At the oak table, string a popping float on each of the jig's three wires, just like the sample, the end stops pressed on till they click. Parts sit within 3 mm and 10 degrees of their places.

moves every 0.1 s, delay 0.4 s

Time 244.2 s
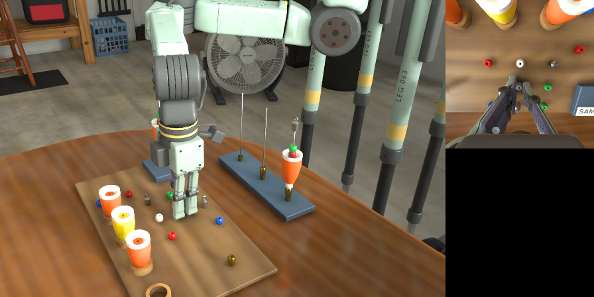C529 R479612409500600500449500586011e470543499

R522456515
R527457519
R530462521
R534465523
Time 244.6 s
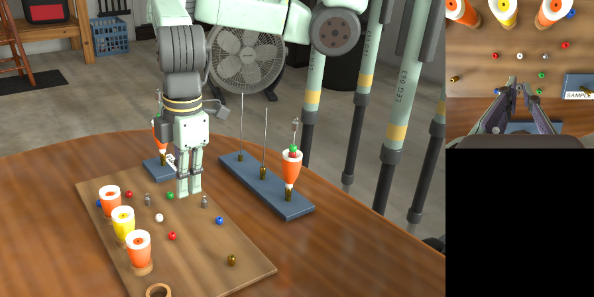C529 R482597412500600500450500586011e471535502

R535467524
R537470525
R537475526
R533482524
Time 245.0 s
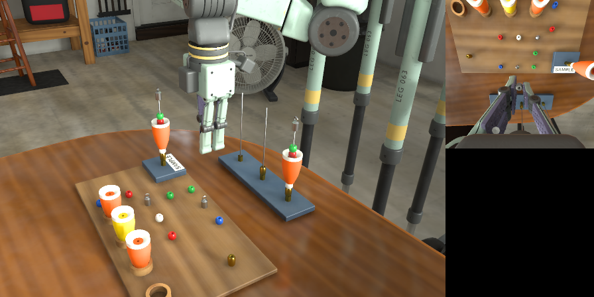C529 R494579420499600500449500586011e474525508

R527489519
R520496513
R511502507
R505503503
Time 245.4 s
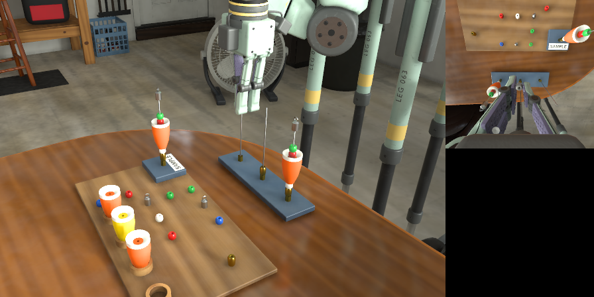C529 R510566431499600500449500586011e477519514

hold
hold
hold
R501508500
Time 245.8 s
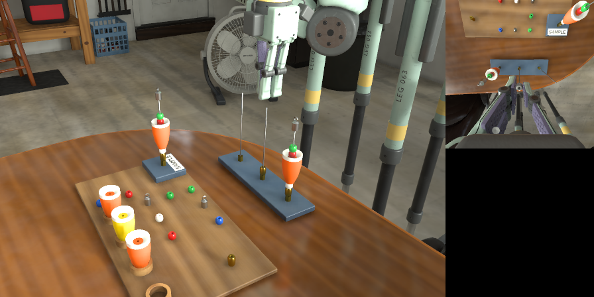C529 R518565436500600500449500586011e478518516

R501514501
R500514501
R500511500
R500513500
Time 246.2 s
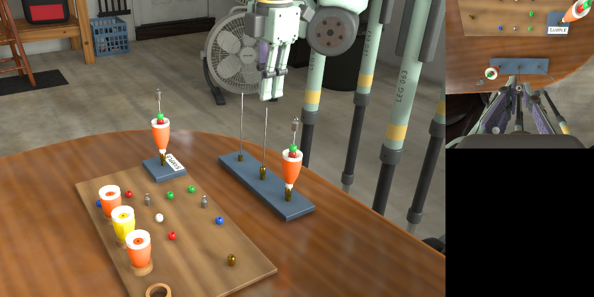C529 R518566436500600500449500586011e478518515

R500517500
R500522500
R500527500e498507500
R500529500
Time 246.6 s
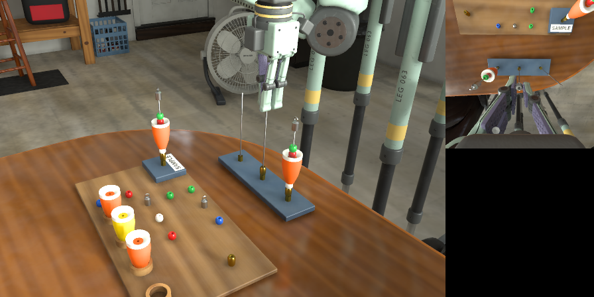C529 R518572436500600500449500586011e477521516

R500529500
R500528500
R500527500
R500519500
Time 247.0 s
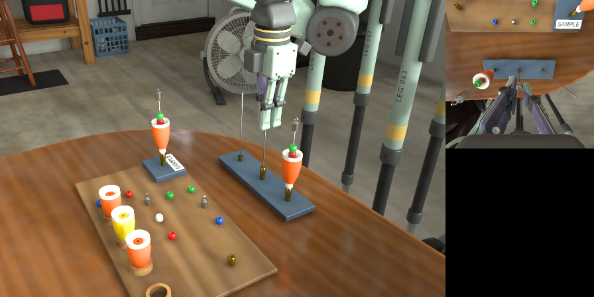C529 R518584436500600501450499586011e476525515

R500511500499500500515
R500505500
hold
R500500500
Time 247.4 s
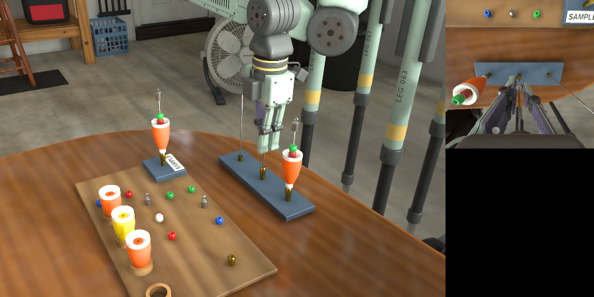C529 R518595436500600501449500586011e474529514

hold
hold
hold
hold
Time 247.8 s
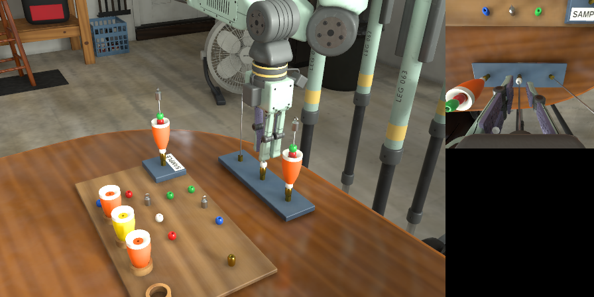C529 R518596436500600500450500586027e474530515

R492498494500500500525
R482496487
R474495478
R470494471
R468494466
R466494463
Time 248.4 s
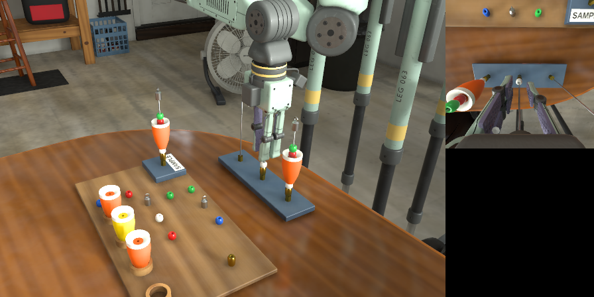C529 R515596434500600500450500586027e474530514

R466494461
R467495460
R469496459
R469496460
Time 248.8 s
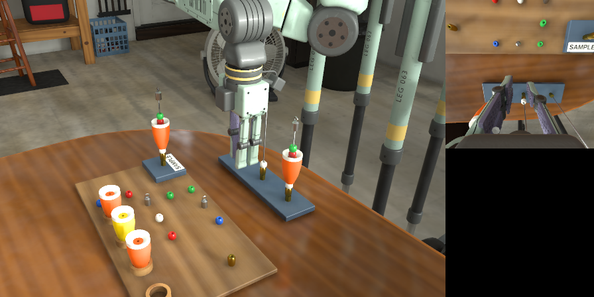C529 R502593421501600500449500586031e472531505

R468497459
R468499458
R469501458
R470503460
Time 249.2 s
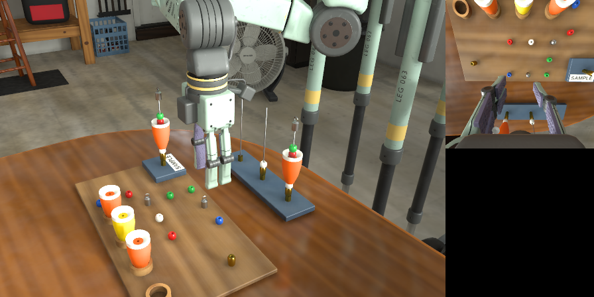C529 R488591404501600500449500586052e472532491

R474505466
R478507472
R486507481
R493505490
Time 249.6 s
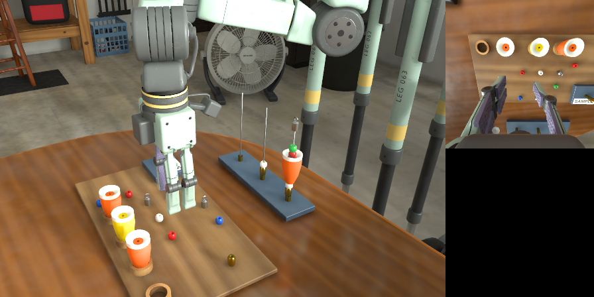C529 R474591386501600501449500586052e474534474

R497502496
hold
hold
R499513500
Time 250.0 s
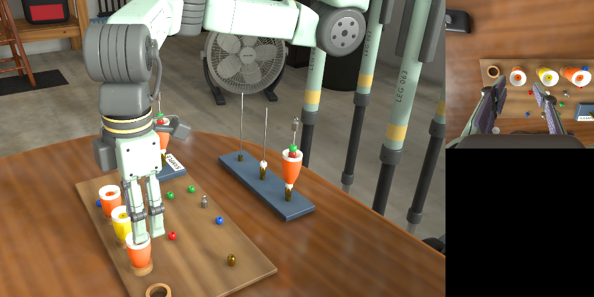C529 R466594376501600500450500586052e476537465

R499524500500500500497
R500523500
R500514500500500500479
R500506500
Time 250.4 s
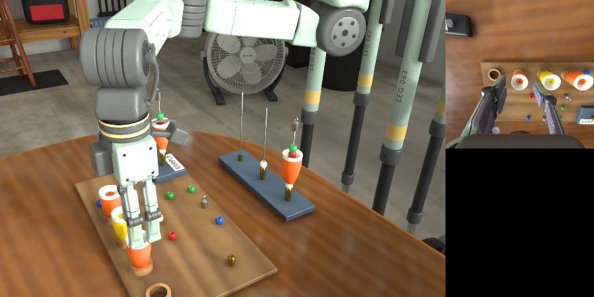C529 R465595375500600500450500586052e476538465

hold
R501501500
hold
hold
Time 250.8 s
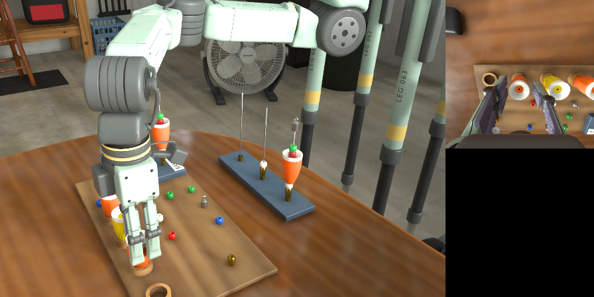C529 R465603375500600500450500586042e476541465

hold
R501490501
R503479503
R507468509
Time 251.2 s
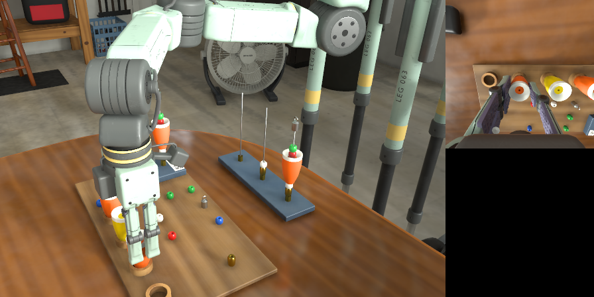C529 R465603375500600500450500586034e476541465

R512464515
R517464521
R522466525
R524470528
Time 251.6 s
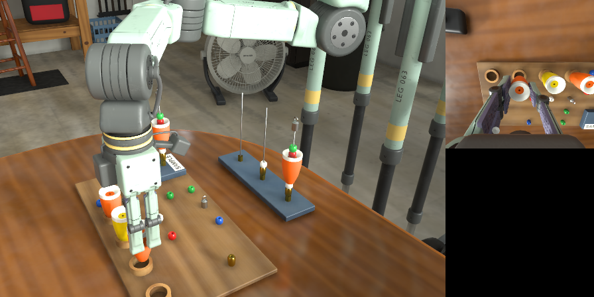C529 R467595377500600500450500586034e476537467

R525473530
R527475531
R527477532
R528478533
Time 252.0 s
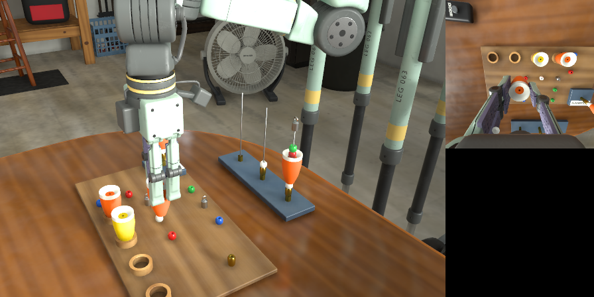C529 R476580387499600499449500586034e475528477

R528480534
R529481534
R529483534
R529484534
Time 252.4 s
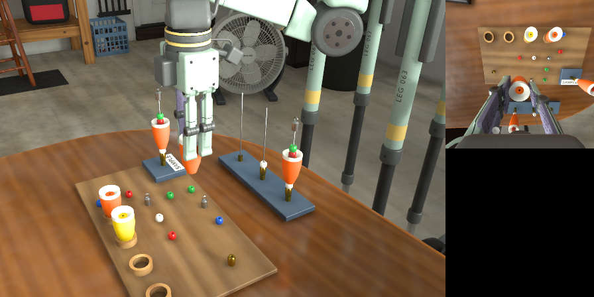C529 R488570401499600499449500586034e475522490

R529485534
R530487535e507489526
R530489535
R527493532
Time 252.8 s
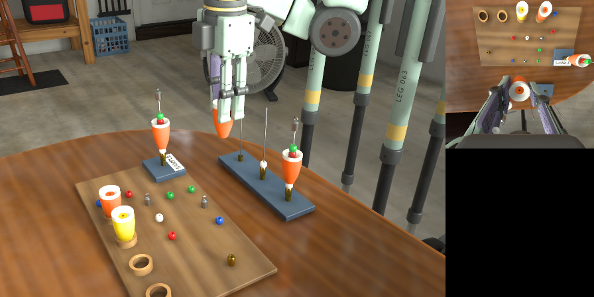C529 R500562416500600499449500586034e476517502

R523498527
R515501518
R509502510
R505502504
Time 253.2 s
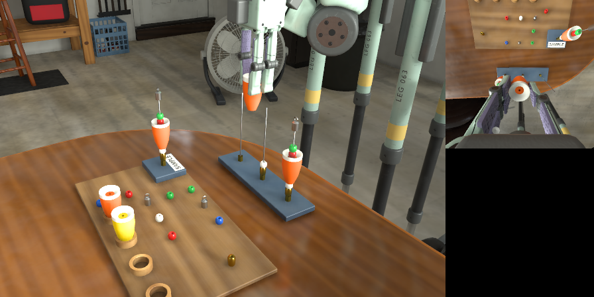C529 R513557431499600499449500586034e479514513

R502501501
hold
hold
R499504500
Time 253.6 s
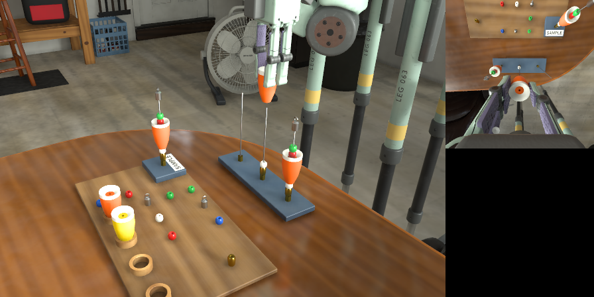C529 R518558436500600500449500586034e480514516

R499508500
R500510500
R500510500
R500513500
R500517500
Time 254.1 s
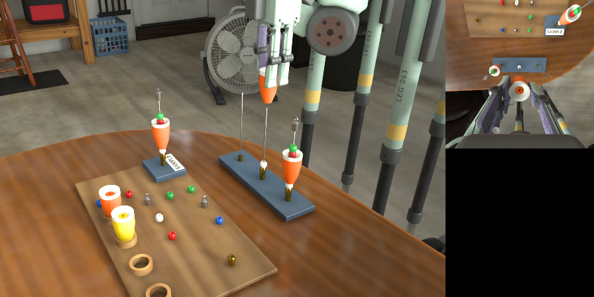C529 R518559436500600500449500586034e479515516

R500525500
R500532500e497510502
R500535500
R500534501
